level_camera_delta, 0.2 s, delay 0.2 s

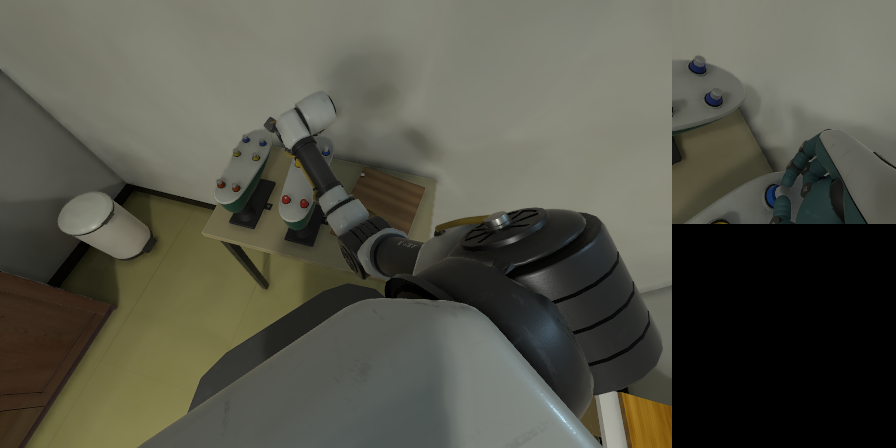R -85 592 587, -1 100 0, -27 0 96, 3, tips 17 34 106, 18 59 108, 6 45 63, -10 43 56, -22 41 51. Base. Head -33 61. Camera 785, 0 88 48, 100 0 0

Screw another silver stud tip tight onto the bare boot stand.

R500502501500475499506t500495501i500504500m500499501r500500500l500500500 B500500500
